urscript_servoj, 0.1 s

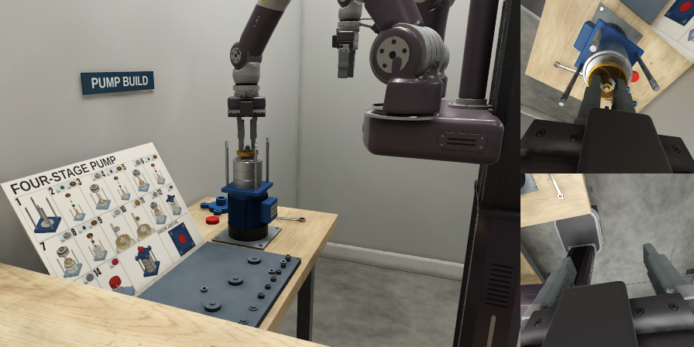R joints 25 -3 -2 133 0 52 -29, 287 -295 1155, 1 0 -100, 6 -100 0, 94. L joints -19 27 29 85 1 38 134, 455 52 980, -1 0 -100, 90 43 -1, 20. Torso joints 775. Base. Camera -24 996 1180, 41 -88 -26, -91 -42 0
servoj([0.4415, -0.0526, -0.0378, 2.3216, 0.0066, 0.9011, -0.5030]) # right
rq_move(0) # right
servoj([-0.3289, 0.4788, 0.5124, 1.4916, 0.0102, 0.6666, 2.3351]) # left
rq_move(201) # left
set_torso([0.775])
set_base([0.000, 0.000, 0.0000])

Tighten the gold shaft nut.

servoj([-0.3277, 0.4818, 0.5107, 1.4878, 0.0093, 0.6707, 2.2911]) # left
rq_move(255) # left
